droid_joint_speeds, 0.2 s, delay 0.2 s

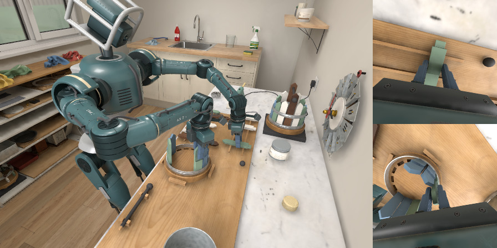R joints 94 32 -92 98 94 -90 14, 465 -113 991, 0 0 -100, 78 -62 0, 15. L joints 89 27 -102 74 85 -70 49, 585 150 897, 17 -1 -99, 0 -100 1, 34. Torso joints 402. Base. Camera 637 -705 1501, -30 80 -53, 93 36 2

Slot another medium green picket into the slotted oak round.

[0.05, 0.00, 0.04, 0.00, 0.05, -0.06, 0.00, 0.80, 0.05, 0.02, 0.02, 0.05, 0.02, -0.06, 0.01, 0.81, 0.001, 0.000, 0.000, 0.00]
